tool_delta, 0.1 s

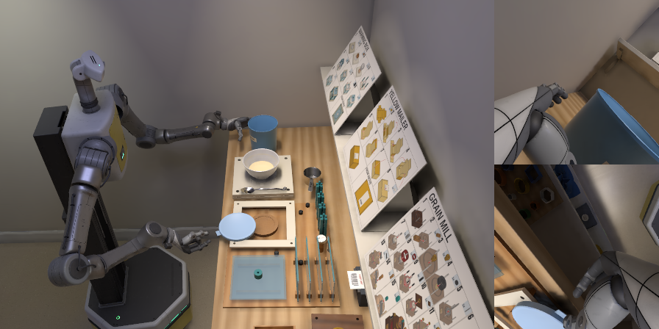R -248 1398 1273, 92 0 39, 0 100 0, 16, tips 15 28 134, 17 74 135, 7 47 80, -11 43 72. L -46 1351 1926, 70 22 -68, -70 -2 -72, 104, tips 6 38 116, 25 -142 112, 7 -143 112, -11 -143 108. Base. Camera 1432, -4 63 78, 100 6 0

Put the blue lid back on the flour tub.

R500501511500500500497t500502500i499498500m500500500r500500500 L500500500t500502499i500501501m500500500r500500500 B500500500
